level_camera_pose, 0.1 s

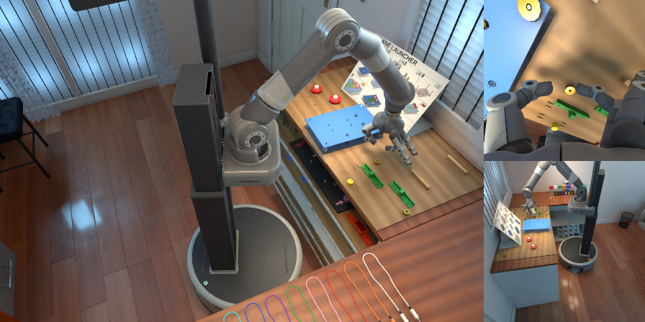R 508 1088 995, 0 100 1, 79 0 -62, 39, tips 0 -32 158, 30 124 158, 0 30 160, -30 125 157. Base. Camera 1955, -4 76 65, 100 5 0
R627772499500600501579500438039t500500500i500500500m500500500r500500500 B500500500

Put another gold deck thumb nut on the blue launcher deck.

R625776491500600500590500457038t500500501i500501500r500499500
